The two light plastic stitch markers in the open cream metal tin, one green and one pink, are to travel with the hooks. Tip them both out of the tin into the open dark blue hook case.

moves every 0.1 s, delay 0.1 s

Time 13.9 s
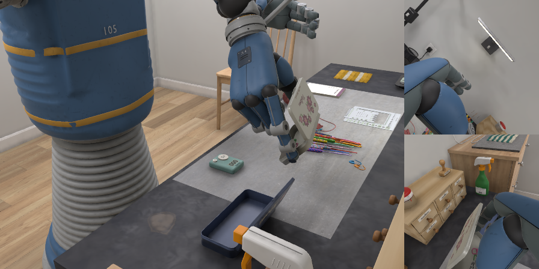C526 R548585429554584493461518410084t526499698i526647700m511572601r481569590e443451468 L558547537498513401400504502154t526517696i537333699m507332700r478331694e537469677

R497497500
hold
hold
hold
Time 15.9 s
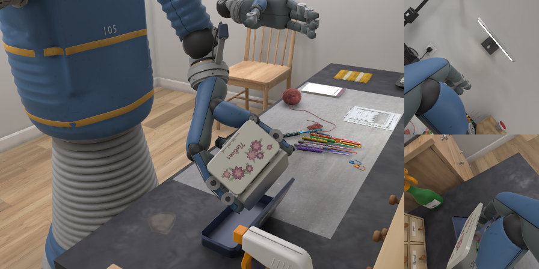C526 R524600407572555458431557456084t526500699i527647700m511572601r481569590e443455464 L558547537498513401400504502154t526517696i537333699m507332700r478331694e537469677

R490508497490502490500
R493505506487500488500
R492502509486500487500
R491502509488500488500
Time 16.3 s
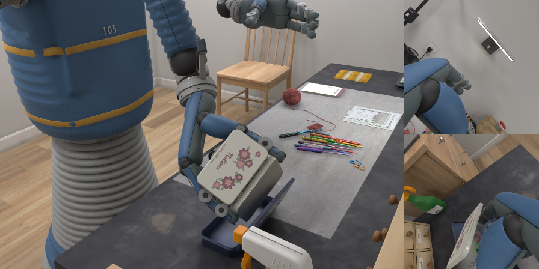C526 R521602406577541451437560451084t526500699i527647700m511572601r481569590e447460465 L558547537498513401400504502154t526517696i537333699m507332700r478331694e537469677

R492502508490500490500
R494501506492501492500
R494501505494501494500
R495500504494500494500
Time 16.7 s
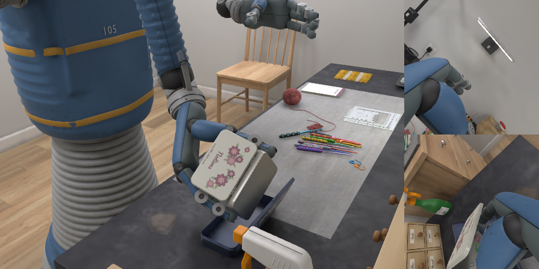C526 R519602408581524447445561443084t526500699i527647700m511572601r481569590e453467467 L558547537498514401400504502154t526517696i537333699m507332700r478331694e537469677

R495502504494500494500
R495502504494500494500
R495502504494500494500
R494501503494500494500e512521507
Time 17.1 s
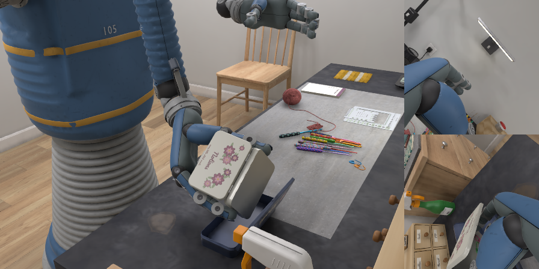C526 R518603410583515446449561439084t526500699i527647700m511572601r481569590e456473468 L558547537498514401400504502154t526517696i537333699m507332700r478331694e537469677

R495502503494500494500e511522506
R495500504494500494500e509523502
R495497504494500493500e505523495
R494493504493500493500e503522491
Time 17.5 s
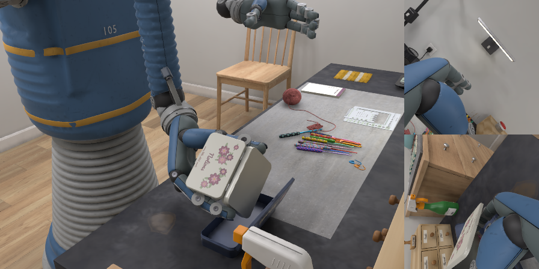C526 R517603411584505445454559434084t526500699i527647700m511572601r481569590e459480470 L558547537498513401400504502154t526517696i537333699m507332700r478331694e537469677

R494492504493501493500e503522492
R495493503495500495500e502516494
hold
hold
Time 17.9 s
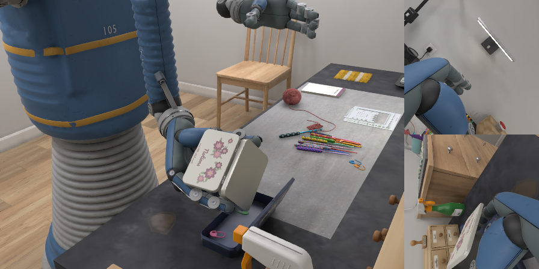C526 R515600412583494445458558430084t526500699i527647700m511572601r481569590e460486467 L558547537498513401400504502154t526517696i537333699m507332700r478331694e537469677

hold
hold
R503495502505500505500
R507491505511500511500
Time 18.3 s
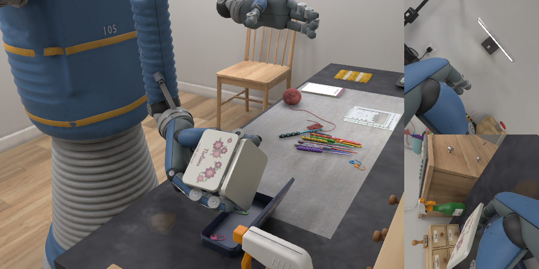C526 R515600412584494445458558430084t526500699i527647700m511572601r481569590e460486467 L558547537498513401400504502154t526517696i537333699m507332700r478331694e537469677

R511486507516501515500
R511487509517500516500
R511488507517500516500
R510490505517499516500
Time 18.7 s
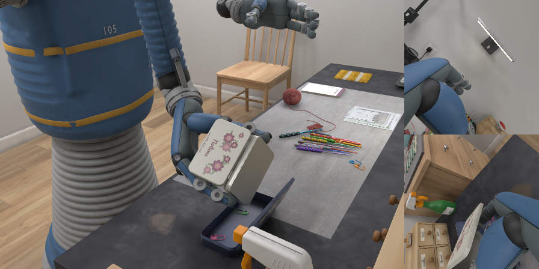C526 R519598415582519446447561441084t526500699i527647700m511572601r481569590e454471466 L558547537498513401400504502154t526517696i537333699m507332700r478331694e537469677

R509489504517499516500
R510489505517499516500
R515487508514498515500
R521486512511496513500
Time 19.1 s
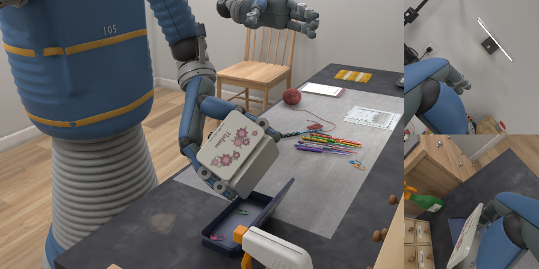C526 R522596417575546452434559454084t526500699i527647700m511572601r481569590e445457464 L558547537498513401400504502154t526517696i537333699m507332700r478331694e538469677

R526486516505490512500
R526487516500485512500
R525488515497482511500
R522489513496481511500
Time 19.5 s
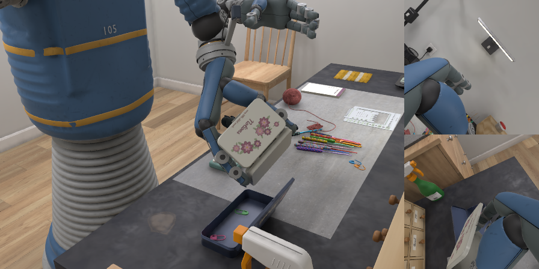C526 R531593423571561464431551448084t526500699i527647700m511572601r481569590e442453464 L558547537498513401400504502154t526517696i537333699m507332700r478331694e537469677

R520490512496481511500
R520491512495481511500
R520492511495481511500t502513501i500487501
R520493512496481511500
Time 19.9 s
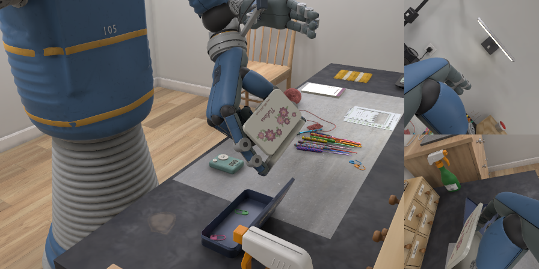C526 R539590428568570478439537430084t526500699i527647700m511572601r481569590e443452466 L558547537498513401400504502154t526517696i537333699m507332700r478331694e537469677

R520494511496482511500
R520494511496482511500
R520495510495482511500
R521496510495482511500
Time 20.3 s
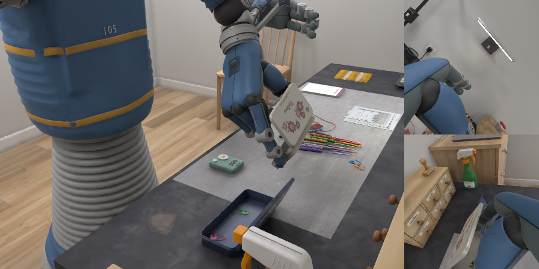C526 R546589433560579489452524416084t527500699i526647700m511572601r481569590e444453467 L558547537498513401400504502154t526517696i537333699m507332700r478331694e537469677

R520498511495482511500t499513501
R520499510495482511500
R520500509495481511500
R521500509495481511500
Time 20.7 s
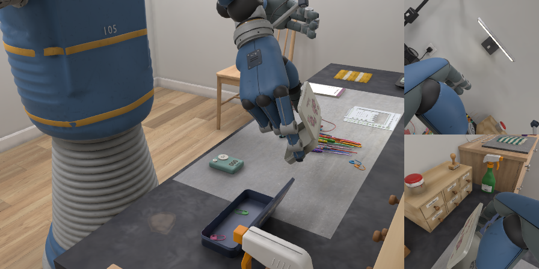C526 R554590437548588496470513406084t526500699i526647700m511572601r481569590e447457467 L558547537498513401400504502154t526517696i537333699m507332700r478331694e537469677

R520502509495482511500
R519503508495482511500e515520506
R519504508495482511500e515522506
R519505508495482510500
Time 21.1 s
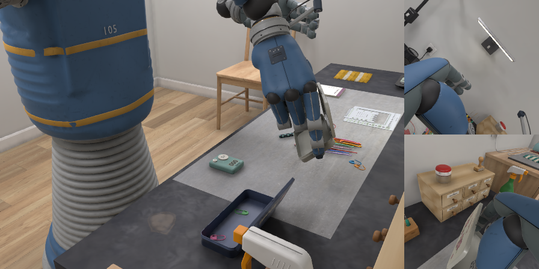C526 R561592440533594501491504400084t526500698i526647700m511572601r481569590e450462468 L558547537498514401400504502154t526517696i537333699m507332700r478331694e537469676

R519506508494482510500
R518508508494482510500
R518508508494482510500
R517509508494482510500
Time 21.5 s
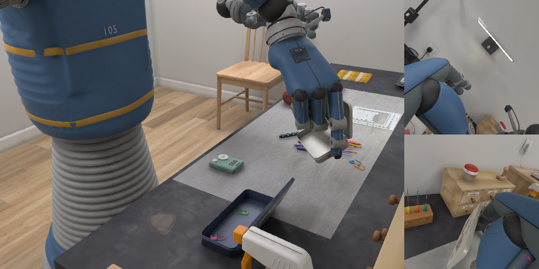C526 R567595443518598500515497401084t526500698i526647700m511572601r481569590e455469470 L558547537498514401400504502154t526517696i537333699m507332700r478331694e537469677

R516510507494482510500
R516511507494482510500
R515513507494482510500
R515513507494483510500
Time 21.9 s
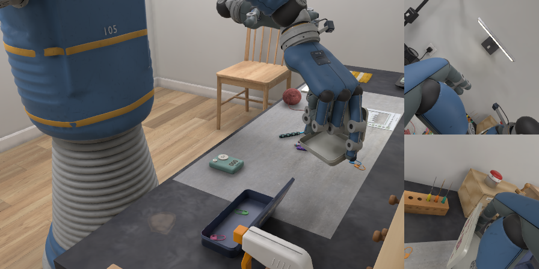C526 R573599446503600495538495408084t526500698i526647700m511572601r481569590e459477472 L558547537498514401400504502154t526517696i537333699m507332700r478331694e537469677

R513514507494483510500
R513515507494482510500
R511516506493482510500
R511517506493482510500
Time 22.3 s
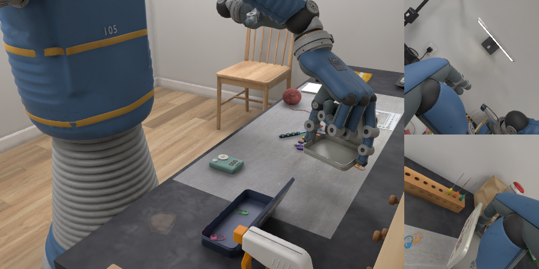C526 R578605448489599487558496419084t526500698i526647700m511572601r481569590e464488475 L558547537498514401400504502154t526517696i537333699m507332700r478331694e537469677

R510520507493483510500
R510523506494484509500
R508529506495488506500
R506531503497492502500
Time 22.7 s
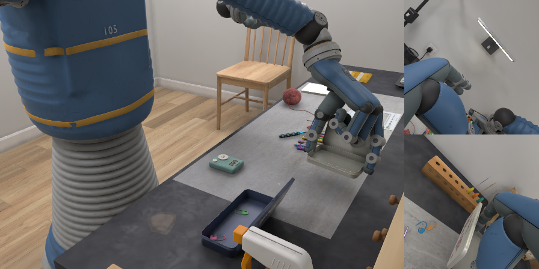C526 R581613449478595477574501433084t526500698i526647700m511572601r481569590e468501480 L558547537498514401400504502154t526517696i537333699m507332700r478331694e537469676

R502529502
R500522500499499498500
R498511500
R498504501
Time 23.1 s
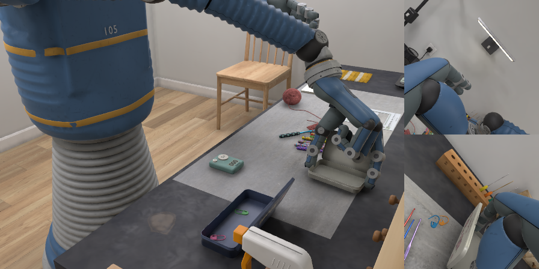C526 R583623450477594474577501436084t526500698i526647700m511572601r481569590e470512484 L558547537498514401400504502154t526517696i537333699m507332700r478331694e537469676

hold
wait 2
Rt500506501i501493501
Rt500501500i501500500
Rt500499500i500502500
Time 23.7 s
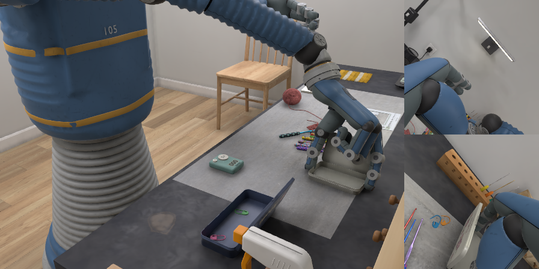C526 R583624450478594473577500436085t526499698i526647700m511572601r481569590e470513484 L558547537498513401400504502154t526517696i537333699m507332700r478331694e537469676

Rt500498500i500503500
Rt500496500i500503500
Rt500494500i500507500m500499504r500498504
Ri500509500m500499509r500498508
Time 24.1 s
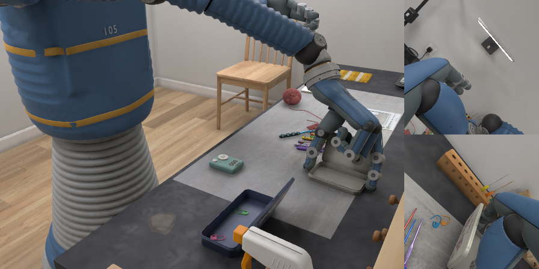C526 R583624450478594473577500436091t526495698i526651700m511572602r481569590e470513484 L558547537498513401400504502154t526517696i537333699m507332700r478331694e537469677

Rm500500509r501498508
Rt500499500m500500510r501499509
Rm500500509r500498508
R497491500t501496499i501503499m500499507r500498506
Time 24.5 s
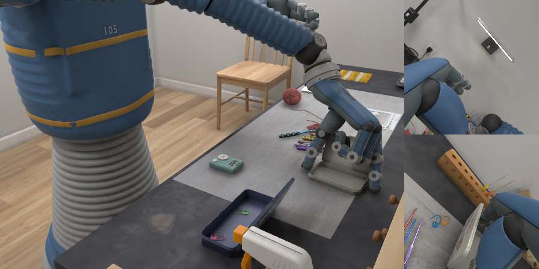C526 R583624450478594474577500436098t526491698i526659700m511570614r482566601e470513484 L558547537498513401400504502154t526517696i537333699m507332700r478331694e537469677

R497479500r500499504
R497465500
R497453500501500499500i500501500
R495451501501499496500t500499500e494461494
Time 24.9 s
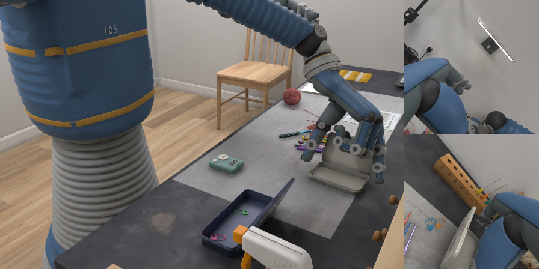C526 R583616450479594473577499437103t527487697i527662699m511570619r482565607e469508483 L558547537498513401400504502154t526517696i537333699m507332700r478331694e537469677

R491455501502498492500e488450487
R486462502503497489500e484446485
R481466502503497487500e480447484
R477468504504497486500e477447488
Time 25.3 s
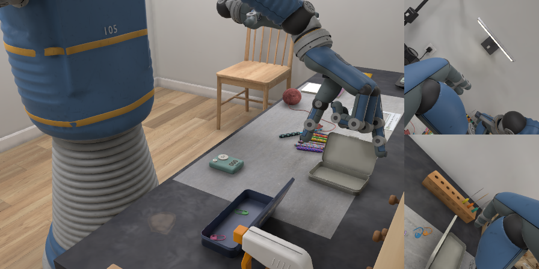C526 R581601450491596474579491439104t527486697i527663699m511570619r482565607e465486478 L558547537498513401400504502154t526517696i537333699m507332700r478331694e537469677

R472470506504497485500e476449491
R467473507505497485500
R464477507504497485500
R460482507505497486500
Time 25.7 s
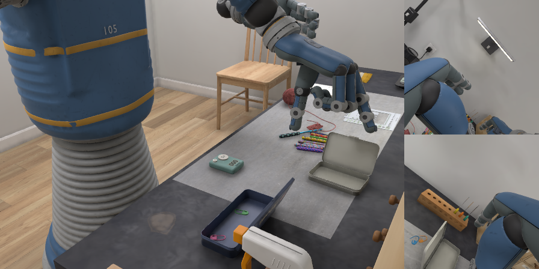C526 R573591453513597477578476443104t527487697i527663699m511570619r482565607e455463476 L558547537498513401400504502154t526517696i537333699m507332700r478331694e537469677

R458485507505497486500
R454488507505497485500t500496499i500504499
R453488509505496485500e467502448
R454490511505496487500i500504499e470504454
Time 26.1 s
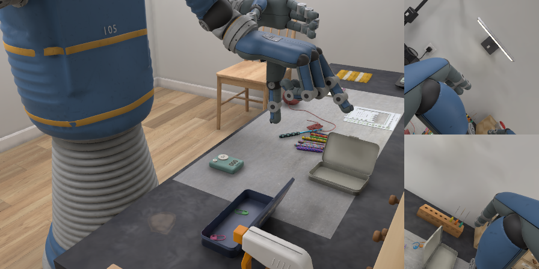C526 R559584456534592482574461445107t527484697i527664699m511570619r482565607e442453464 L558547537498513401400504503154t526517696i537333699m507332700r478331694e538469676

R459490511504497491500e476502467
R472493508e486500482
R486496504e494501493
R496499501501500501500e500502499
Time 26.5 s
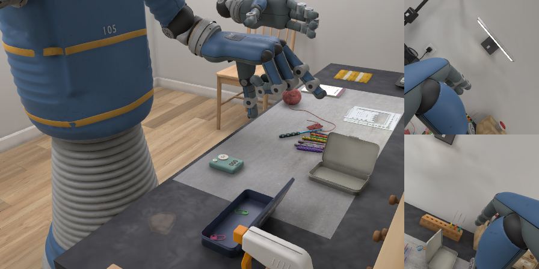C526 R546581460546588486571454447110t527482696i527667697m511570619r482565607e432453450 L558547537498513401400504502154t526517696i537333699m507332700r478331694e537469677

hold
hold
hold
hold
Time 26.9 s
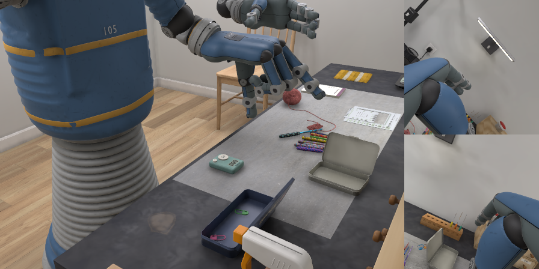C526 R546581460546588487572455446110t527482696i527667697m511570619r482565607e432453450 L558547537498513401400504502154t526517696i537333699m507332700r478331694e537469677

hold
R499499499
hold
hold
hold
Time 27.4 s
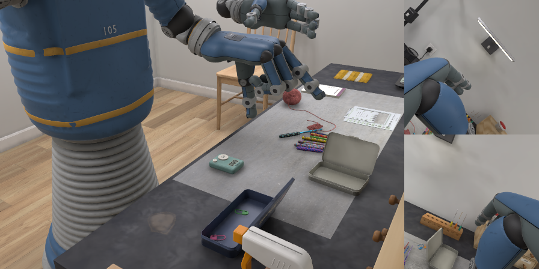C526 R546581460545588487572455446110t527482696i527667697m511570619r482565607e431453450 L558547537498513401400504502154t526517696i537333699m507332700r478331694e537469677

hold
hold
hold
hold
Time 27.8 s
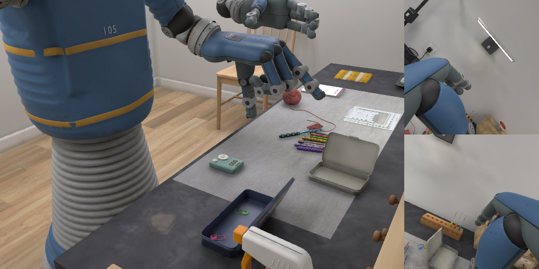C526 R546581460545588487572455446110t527482696i527667697m511570619r482565607e431453450 L558547537498513401400504502154t526517696i537333699m507332700r478331694e537469677

hold
hold
hold
hold
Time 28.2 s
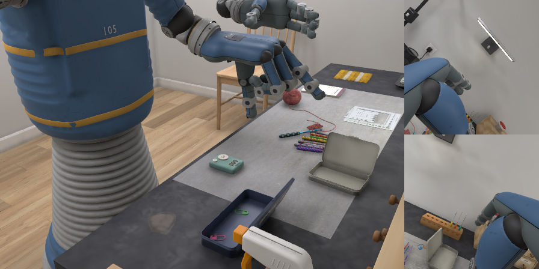C526 R546581460545588487572455446110t527482696i527667697m511570619r482565607e431453450 L558547537498513401400504502154t526517696i537333699m507332700r478331694e537469677

done
